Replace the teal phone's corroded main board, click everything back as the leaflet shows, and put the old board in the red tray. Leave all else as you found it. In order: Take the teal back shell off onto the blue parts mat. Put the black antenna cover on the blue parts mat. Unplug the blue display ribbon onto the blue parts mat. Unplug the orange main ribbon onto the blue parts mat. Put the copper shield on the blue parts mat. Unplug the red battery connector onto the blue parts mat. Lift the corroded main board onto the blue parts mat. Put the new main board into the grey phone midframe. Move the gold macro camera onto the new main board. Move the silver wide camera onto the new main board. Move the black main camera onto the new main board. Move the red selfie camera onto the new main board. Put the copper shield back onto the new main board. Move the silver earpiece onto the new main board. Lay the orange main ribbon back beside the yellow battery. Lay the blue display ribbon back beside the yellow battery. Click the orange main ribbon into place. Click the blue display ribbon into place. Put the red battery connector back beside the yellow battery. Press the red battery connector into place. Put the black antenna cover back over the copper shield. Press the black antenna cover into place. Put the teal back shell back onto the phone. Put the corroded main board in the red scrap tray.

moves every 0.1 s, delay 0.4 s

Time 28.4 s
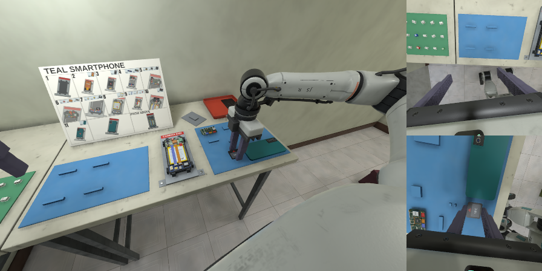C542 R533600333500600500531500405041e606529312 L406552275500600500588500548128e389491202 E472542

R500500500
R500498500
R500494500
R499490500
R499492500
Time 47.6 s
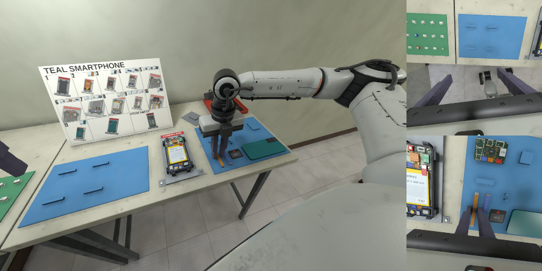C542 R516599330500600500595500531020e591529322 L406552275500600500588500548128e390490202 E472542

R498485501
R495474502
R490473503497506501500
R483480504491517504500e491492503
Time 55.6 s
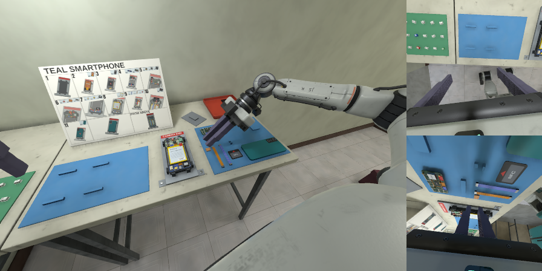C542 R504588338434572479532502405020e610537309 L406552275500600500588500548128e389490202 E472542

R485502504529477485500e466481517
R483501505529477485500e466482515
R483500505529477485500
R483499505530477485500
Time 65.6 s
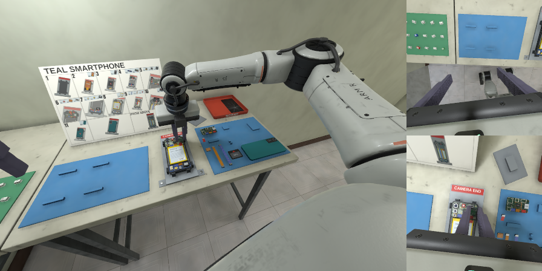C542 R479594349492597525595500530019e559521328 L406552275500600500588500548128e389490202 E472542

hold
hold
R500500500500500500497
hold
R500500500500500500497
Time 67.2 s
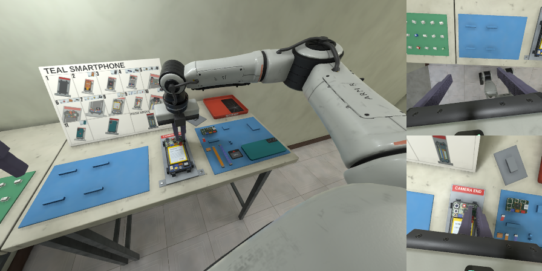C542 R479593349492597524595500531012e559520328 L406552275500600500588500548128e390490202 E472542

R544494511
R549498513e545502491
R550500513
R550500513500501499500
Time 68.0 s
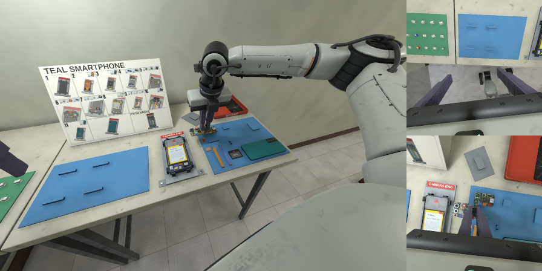C542 R506585356491597524595501531012e583519323 L406552275500600500588500548128e389490202 E472542

R539518510
R524524506
R510524502
R502518501
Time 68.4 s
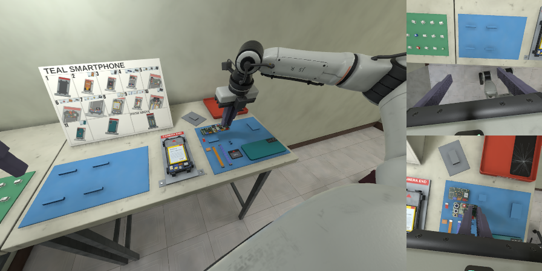C542 R528586362492597525595500531012e600524315 L406552275500600500588500548128e389490202 E472542

R500511500e500500500
R499507500e500498500
R499505500
hold
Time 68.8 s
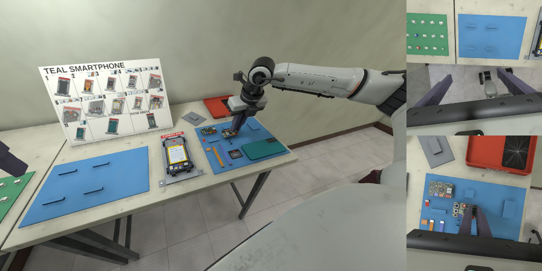C542 R537596364492597524595500531012e608530310 L406552275500600500588500548128e389490202 E472542

hold
R500501500500500500510
R500501500500500500507
hold
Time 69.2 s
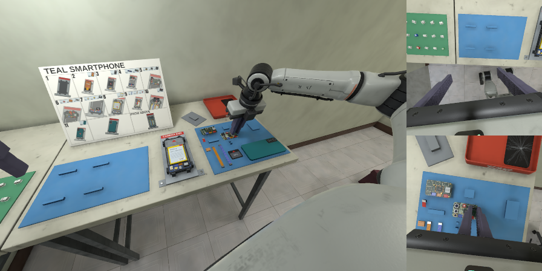C542 R537598364492597525595500531012e608530311 L406552275500600500588500548128e389490202 E472542

hold
hold
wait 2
R500498500
R500496500
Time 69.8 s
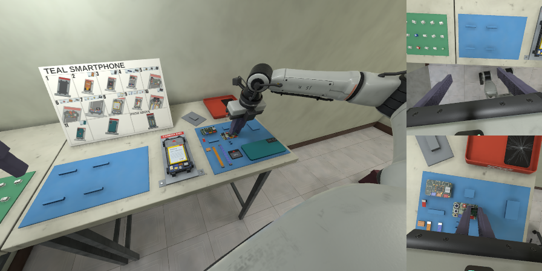C542 R537599364492597525595500531019e608530311 L406552275500600500588500548128e389490202 E472542

R500493500
R500490500
R498481501
R492474502499500500500
R476477506493500497500
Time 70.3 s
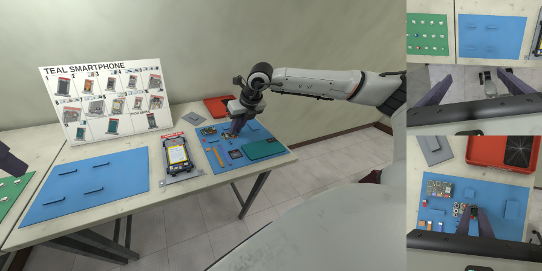C542 R537597364492597525595500531019e608530310 L406552275500600500588500548128e389490202 E472542

R460486509486500495500
R453500509484500495500
R458512508485500495500e438494524
R474518505492500497500
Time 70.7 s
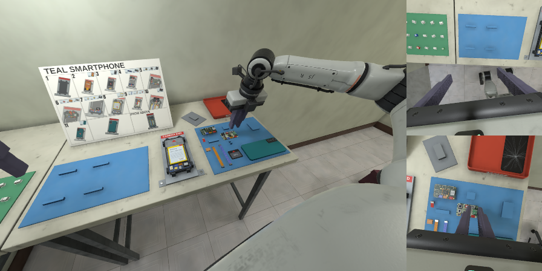C542 R534589364492597523595500531019e606528311 L406552275500600500588500548128e389490202 E472542

R489519503
R498512502
R500504501
hold
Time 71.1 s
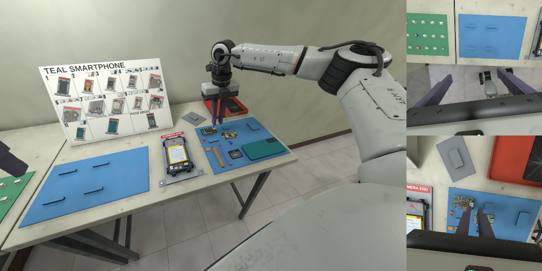C542 R516590368500600500595500531019e580522325 L406552275500600500588500548128e390490202 E472542

hold
hold
hold
R500501502499500500500
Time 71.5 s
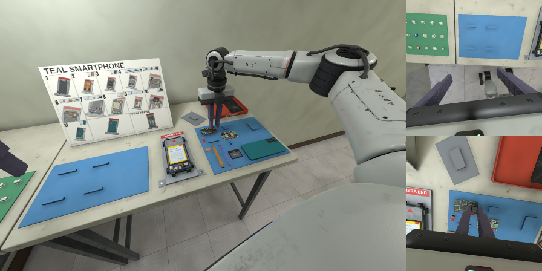C542 R514594369500600500595500531019e576524326 L406552275500600500588500547128e389490202 E472542

R500502504
R500504503
R500505501
R500506500
R500506500
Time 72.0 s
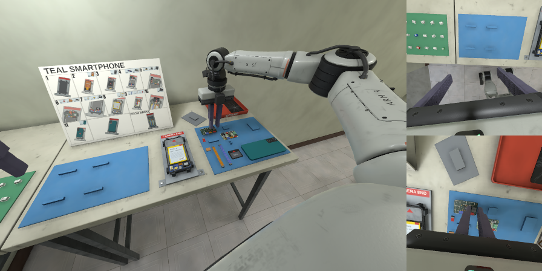C542 R515594369500600500595500531019e576524326 L406552275500600500588500548128e389490202 E472542

hold
hold
R500500500
hold
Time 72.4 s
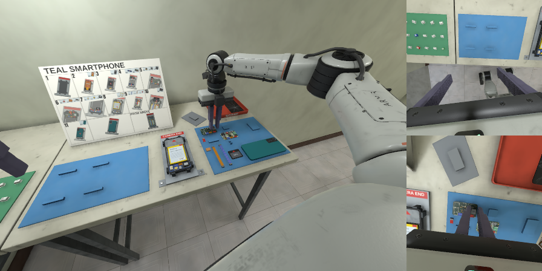C542 R515597370500600500595500531019e576525326 L406552275500600500588500548128e389490202 E472542

R500500500500500500497
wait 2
R500500500500500500497
hold
R500500500500500500497
hold
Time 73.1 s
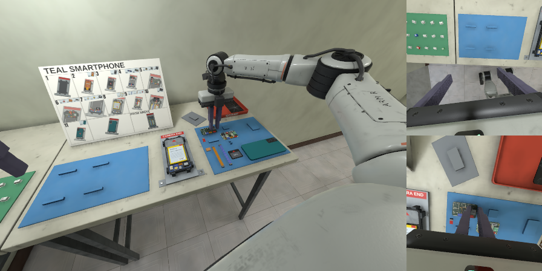C542 R515597370500600500595500531016e576525327 L406552275500600500588500548128e389490202 E472542

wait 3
R500498500500500500494
R500496500500500500494
R500493500500500500494
R499490500
R495481498
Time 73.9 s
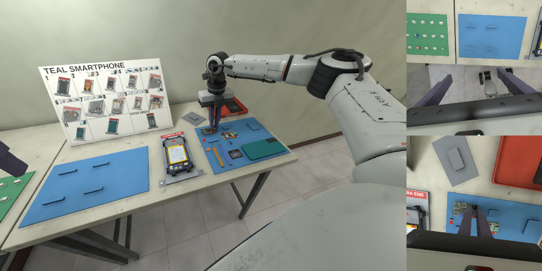C542 R515597370500600500595500531012e576525326 L406552275500600500588500548128e389490202 E472542

R488475493
R474480483499500500500
R461489475497499501500
R454496472496499501500e470494503
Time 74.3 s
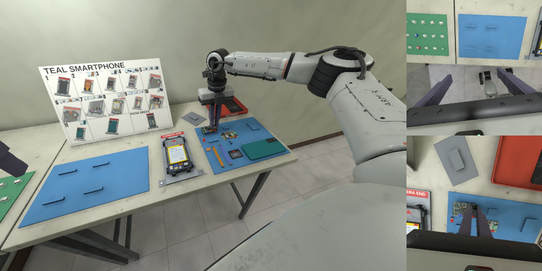C542 R514594370500600500595500531012e576524326 L406552275500600500588500548128e389490202 E472542

R454500472496500501500e468495502
R455501472497500501500
R458504473497499501500
R470510481498499501500
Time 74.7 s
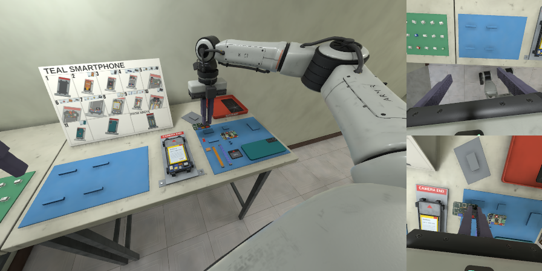C542 R503586363499600498595501531012e569521327 L406552275500600500588500548128e389490202 E472542

R483514490499500501500
R494511497
hold
R500500500
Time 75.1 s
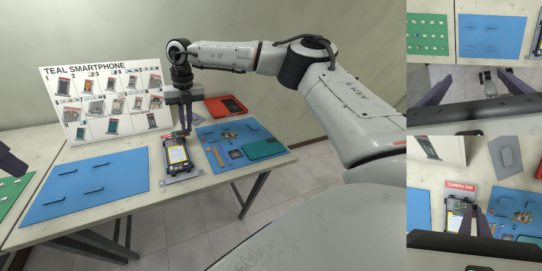C542 R484587351499600493595503532012e554520328 L406552275500600500588500548128e389490202 E472542

hold
hold
R500505500
R499509500
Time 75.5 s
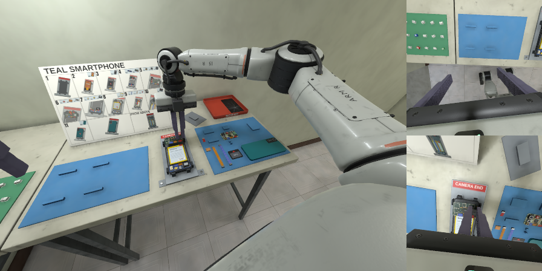C542 R479591348498600492595504532012e551522328 L406552275500600500588500547128e389490202 E472542

R499509501
R500505501
R501502502
R502500503
R501500503500500499500
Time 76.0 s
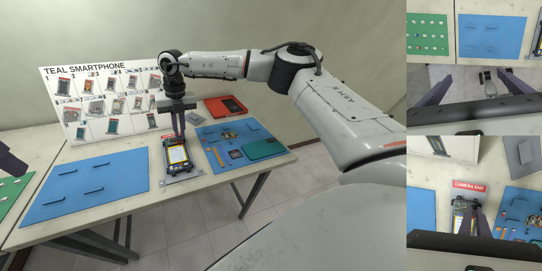C542 R479592348498600492595504532012e551523328 L406552275500600500588500548128e389490202 E472542

R501500503501500497500
R501500503502501497500
R501501503503502498500
R501502503506502500500
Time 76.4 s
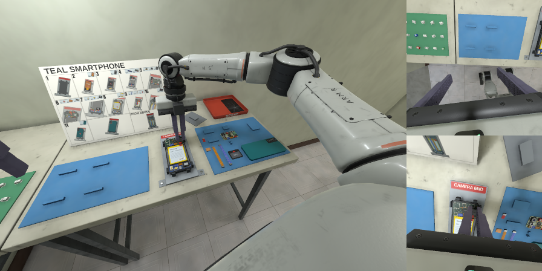C542 R479594349498600492595504532012e551524328 L406552275500600500588500548128e389490202 E472542

R501502502507501501500
R500502502505500501500
R500502501
hold
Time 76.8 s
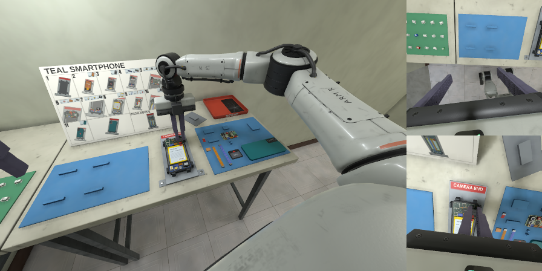C542 R479594349501600493595501531012e549523328 L406552275500600500588500548128e389490202 E472542

hold
R500501501500499500510
R500501501500499500506
hold
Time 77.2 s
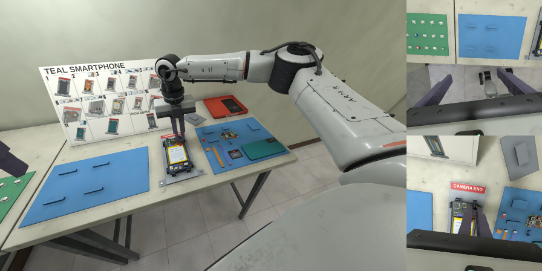C542 R479595349500600500595500530012e551522328 L406552275500600500588500548128e389490202 E472542

hold
hold
hold
R500500500
R500498500
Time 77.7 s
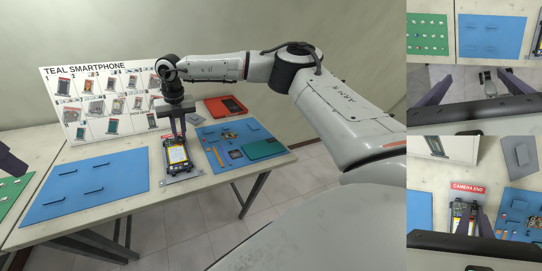C542 R479595349500600499595500531022e551522328 L406552275500600500588500548128e389490202 E472542

R500495500
R500492500
R505487500
R512481501
R522482504506500502500
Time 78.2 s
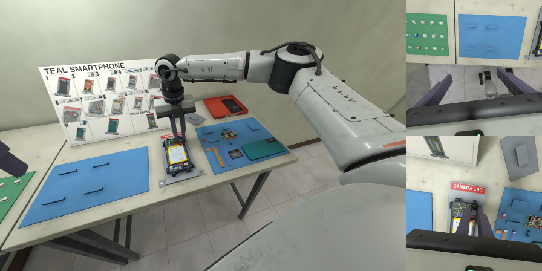C542 R479594349500600500595500531018e551522328 L406552275500600500588500548128e389490202 E472542

R533490507516501505500e550487495
R540496509523501507500e564489490
R547497510525500508500
R552498510525500508500
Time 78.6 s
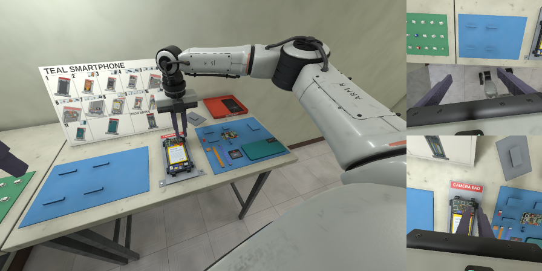C542 R482589349500600500595500531018e554520328 L406552275500600500588500548128e389490202 E472542

R555498510525500508500
R553499509524500507500
R544508507520500506500
R533517505515500504500
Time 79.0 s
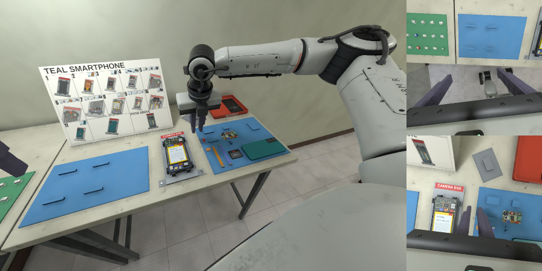C542 R499585353490595531595500530018e580516323 L406552275500600500588500548128e389490202 E472542

R518520503509500502500
R507519501
R502512500
hold
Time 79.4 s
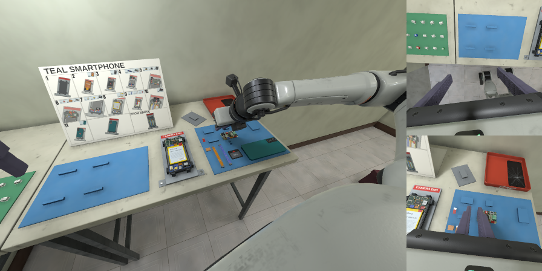C542 R521586357480576562595501531018e609528309 L406552275500600500588500547128e389491202 E472542

hold
hold
hold
hold
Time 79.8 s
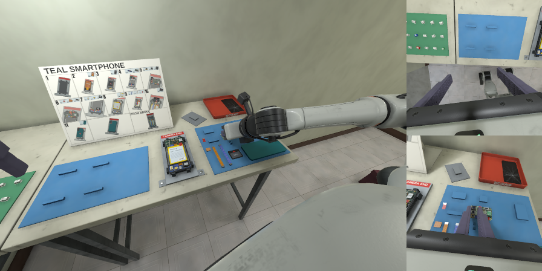C542 R526594357478571567595500531018e615534304 L406552275500600500588500548128e389490202 E472542

R499503500500500500496
R498507500
R499508500
R500506500
R500503500
hold
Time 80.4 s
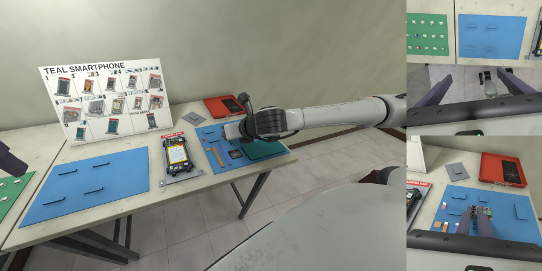C542 R526594357478571567595500531018e614533305 L406552275500600500588500548128e389490202 E472542

hold
hold
hold
R500500500500500500497
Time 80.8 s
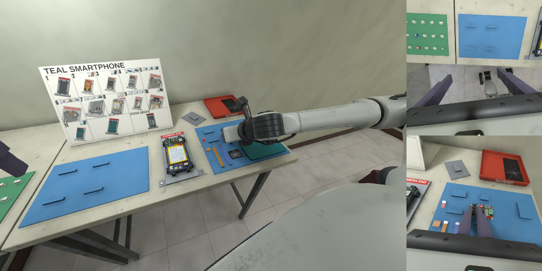C542 R526597357478571567595500531014e614534305 L406552275500600500588500548128e389490202 E472542

hold
hold
hold
hold
R500500500500500500497
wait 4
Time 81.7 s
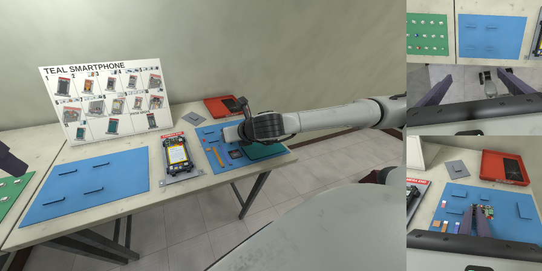C542 R526597357478571567595500531011e614534305 L406552275500600500588500548128e389490202 E472542

R500498500
R500496500
R500494500
R500490500
R497481499
R492474498
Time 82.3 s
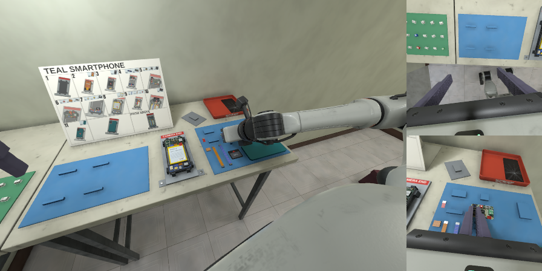C542 R526596357478571567595500531009e614534305 L406552275500600500588500548128e389490202 E472542

R476476494501500499500e478480520
R461483490502500499500
R452492488502500499500
R450498487502500500500
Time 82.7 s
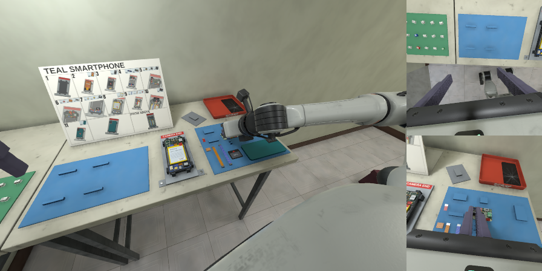C542 R525590357478571567595500531009e614533305 L406552275500600500588500548128e389490202 E472542

R450500487502500500500
R449500486502499500500
R449500486502499499500e437490514
R450500487e437492507
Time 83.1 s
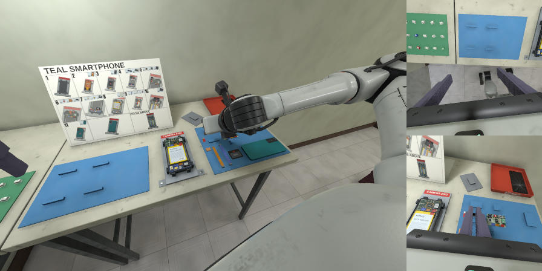C542 R510584353479569569595498531009e598524317 L406552275500600500588500548128e390490202 E472542

R451503487502500500500
R455506488502499500500
R470512491
R485515496
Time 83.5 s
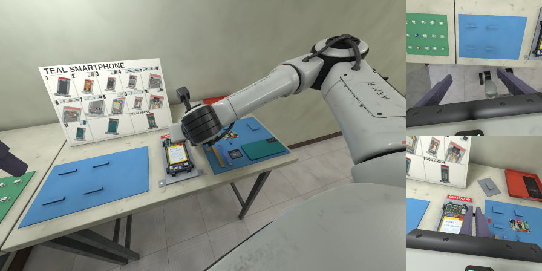C542 R488584347480567571595496531009e569519327 L406552275500600500588500548128e389490202 E472542

R495511499
hold
hold
hold
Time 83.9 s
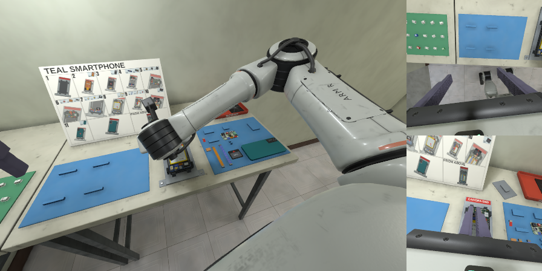C542 R469588342480566572595495531009e547520327 L406552275500600500588500548128e390490202 E472542

R500504500508500498500
R499507500515500496500
R499506499511500497500
R500503499
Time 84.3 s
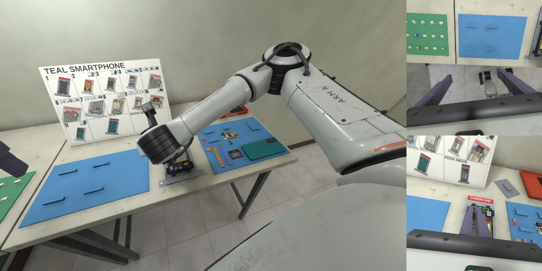C542 R468590342480566572595495531009e545522327 L406552275500600500588500548128e389490202 E472542

R500502498
R498501497
R499501497499499501500
R500501498498499503500
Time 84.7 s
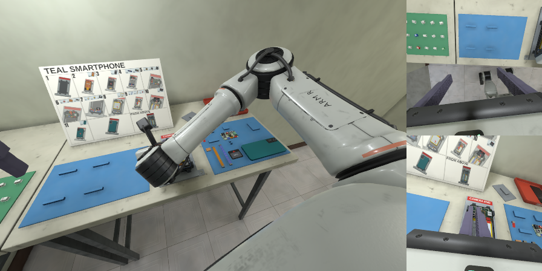C542 R468592342482555581595487530009e538524326 L406552275500600500588500548128e390490202 E472542

R501502499493500503500
R501503499488500503500
R501503500486500502500
R501503500486500501500
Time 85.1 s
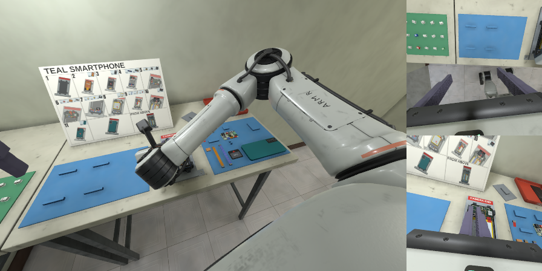C542 R468592341481556581595489530009e537524326 L406552275500600500588500548128e390490202 E472542

R501502501
R501501501497500500500
hold
hold
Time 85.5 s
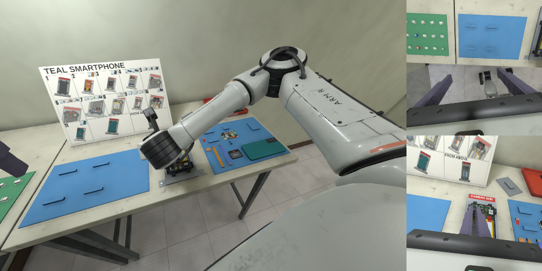C542 R468592342478566572595497531009e544524327 L406552275500600500588500548128e389490202 E472542

R501501501500500500508
hold
hold
hold
hold
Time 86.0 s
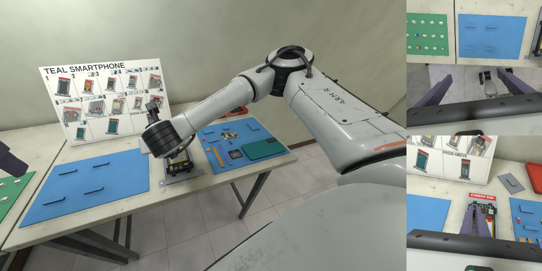C542 R468593342478571567595500531009e548524328 L406552275500600500588500548128e389490202 E472542

hold
hold
R499498500
R499496500
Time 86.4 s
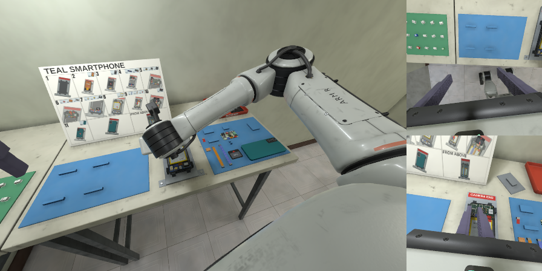C542 R468593342478571567595500531016e548524328 L406552275500600500588500548128e389490202 E472542

R500493500
R501490500
R506485502
R515481505
R530485510
R544493514
